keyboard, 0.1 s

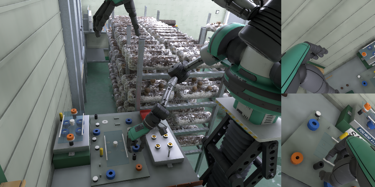R 17 657 640, 0 100 -1, -97 0 -24, 15, tips 15 26 125, 15 68 126, 6 43 74, -10 40 66, -21 39 60. L -59 115 577, 0 100 0, 98 0 22, 96, tips 15 12 123, 21 -106 124, 4 -106 125, -13 -107 122, -28 -104 102. Base. Camera 720, 3 48 87, 100 -6 0

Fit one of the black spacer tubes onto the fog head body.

R> a1 f1 s1 q1
